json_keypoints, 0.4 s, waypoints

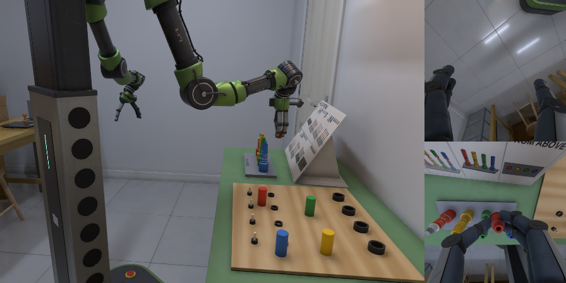R 556 -365 166, -2 -2 -100, -68 -73 3, 11, tips 0 -13 144, 12 14 147, -12 15 146. L 442 593 98, 0 0 -100, -100 0 0, 126, tips 0 75 145, 12 -74 147, -12 -74 147. Base. Camera -451 -983 433, 69 68 -26, 70 -71 2
{"right": {"points": [558.8, -362.4, 286.4, 566.5, -353.8, 166.0, 545.7, -376.3, 166.9], "thumb": [0.0, -13.0, 144.4], "index": [11.5, 14.1, 146.7], "middle": [-11.5, 15.4, 146.4]}, "left": {"points": [442.5, 593.3, 218.1, 369.2, 593.2, 98.3, 515.3, 593.2, 98.0], "thumb": [0.0, 75.2, 145.4], "index": [11.5, -74.1, 146.5], "middle": [-11.5, -74.1, 146.5]}, "base": [0.0, 0.0, 0.000]}

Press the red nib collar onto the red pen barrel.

{"right": {"points": [631.6, -239.9, 287.0, 634.9, -236.1, 166.6, 621.0, -251.2, 167.5], "thumb": [0.0, 3.6, 137.1], "index": [11.5, -0.7, 140.7], "middle": [-11.5, 0.1, 140.1]}, "left": {"points": [442.4, 593.6, 217.9, 369.2, 593.5, 97.9, 515.3, 593.5, 97.8]}, "base": [-0.1, 0.1, 0.000]}
